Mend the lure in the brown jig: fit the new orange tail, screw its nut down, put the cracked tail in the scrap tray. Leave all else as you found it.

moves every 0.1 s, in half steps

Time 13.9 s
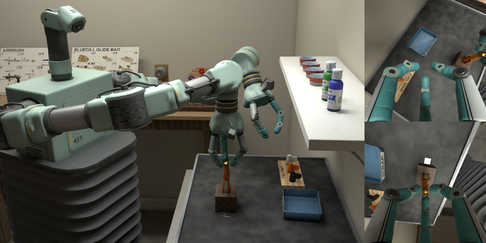C521 R523637521500600500415500553022t500481647i516510646m484510647e463584484 L557627550523579443435469431028t500522647i519489647m481489647e520620636

R496500501500628500500
R496500499500628500500
R496500499500630500500
R494500499500630500500
R496500499500630500500
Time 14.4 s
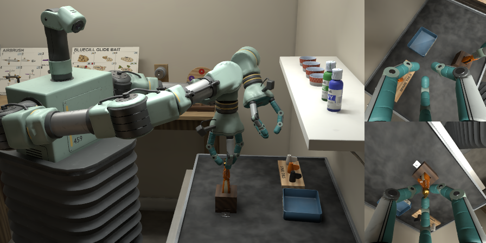C521 R523638521500600500498500600022t500481647i516510646m484510647e463589484 L557628550523579443435469431028t500522647i519489647m481489647e520620636

R496500499500630500500e507526507
R496500499500630500500
R496500501500630500500
R496500501500628500500
R496500501500622500500t500504500i497498500m504498500
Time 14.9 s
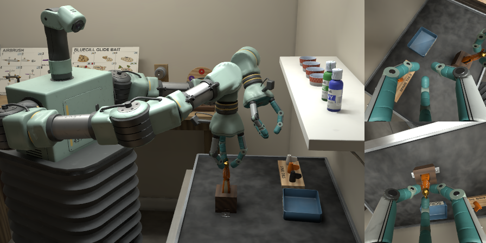C521 R523638521500600500582500557022t500481647i516510647m484510647e464594484 L557628550523579443435469431028t500522647i519489647m481489647e520620636

R496500499500582500500t500505500i496497500m504497500
R496498499500530500500t500505500m504497500
R496498499500460500500t500505500i496497500m505497500
R496496499500408498500t500505500i496498500m505497500
R496496499500376498500t500501500i499500500m501500500e498486502
